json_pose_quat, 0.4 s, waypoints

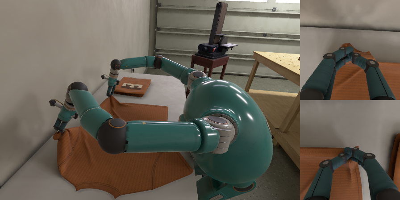R 670 -304 81, 28 0 -96, -1 -100 0, 0, tips 0 -4 144, 12 -6 142, -12 8 146. L 722 158 137, 51 1 -86, 0 -100 -1, 0, tips 0 1 144, 12 0 146, -12 0 145. Base. Camera 259 672 622, 10 -87 -49, -99 -14 4
{"right": {"position": [0.670, -0.304, 0.081], "rotation": [0.002, 0.990, -0.002, 0.142], "gripper": 0.000, "thumb": [0.000, -0.004, 0.144], "index": [0.012, -0.006, 0.142], "middle": [-0.012, 0.008, 0.146]}, "left": {"position": [0.722, 0.158, 0.137], "rotation": [0.004, -0.964, 0.000, -0.264], "gripper": 0.000, "thumb": [0.000, 0.001, 0.144], "index": [0.012, 0.000, 0.146], "middle": [-0.012, 0.000, 0.145]}, "base": [0.000, 0.000, 0.000]}

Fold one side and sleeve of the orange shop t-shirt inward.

{"right": {"position": [0.659, -0.302, 0.090], "rotation": [-0.002, 0.987, -0.003, 0.161], "gripper": 0.001, "thumb": [0.000, 0.019, 0.128], "index": [0.012, -0.019, 0.135], "middle": [-0.012, -0.012, 0.136]}, "left": {"position": [0.699, 0.156, 0.150], "rotation": [0.005, -0.961, 0.000, -0.275], "thumb": [0.000, -0.008, 0.139], "index": [0.012, 0.010, 0.141], "middle": [-0.012, 0.008, 0.141]}}
